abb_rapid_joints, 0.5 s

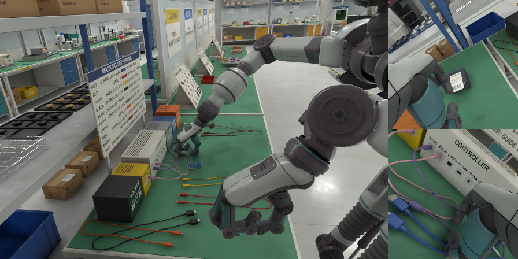R joints 107 57 -123 99 45 -29 59, 724 -319 5, 0 0 -100, 97 26 0, 8, tips 24 38 133, 26 78 135, 8 54 93. L joints 119 106 -94 136 67 -68 44, 467 493 309, 0 1 -100, -98 -18 -1, 10, tips 24 -37 133, 26 -80 135, 9 -54 93. Torso joints 511. Base. Camera 495 863 675, 14 -90 -40, -99 -14 -5
T_ROB_R: MoveAbsJ [107.4,57.1,-123.3,99.0,45.2,-28.5,58.6], vmax, fine, tool0;
T_ROB_R: g_MoveTo 7.8;
T_ROB_R: Set_thumb [24.0,38.1,133.1];
T_ROB_R: Set_index [26.2,78.2,134.7];
T_ROB_R: Set_middle [8.4,54.3,92.8];
T_ROB_L: MoveAbsJ [118.5,106.1,-93.6,135.8,67.3,-68.0,43.6], vmax, fine, tool0;
T_ROB_L: g_MoveTo 9.6;
T_ROB_L: Set_thumb [24.0,-37.1,132.9];
T_ROB_L: Set_index [26.2,-79.8,135.4];
T_ROB_L: Set_middle [8.7,-54.4,93.3];
Set_torso [511.3];
Set_base [0.0,0.0,0.0];

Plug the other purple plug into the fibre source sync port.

T_ROB_R: MoveAbsJ [105.5,55.3,-121.6,101.0,40.4,-31.6,64.1], vmax, fine, tool0;
T_ROB_R: g_MoveTo 5.1;
T_ROB_R: Set_thumb [24.5,39.9,132.2];
T_ROB_R: Set_index [26.7,76.0,133.7];
T_ROB_R: Set_middle [8.4,54.4,92.5];
T_ROB_L: MoveAbsJ [118.5,106.0,-93.6,135.8,67.3,-68.0,43.6], vmax, fine, tool0;
T_ROB_L: g_MoveTo 9.2;
T_ROB_L: Set_thumb [24.0,-36.9,133.0];
T_ROB_L: Set_index [26.2,-79.9,135.4];
T_ROB_L: Set_middle [8.7,-54.4,93.4];
Set_base [-0.1,0.1,0.0];
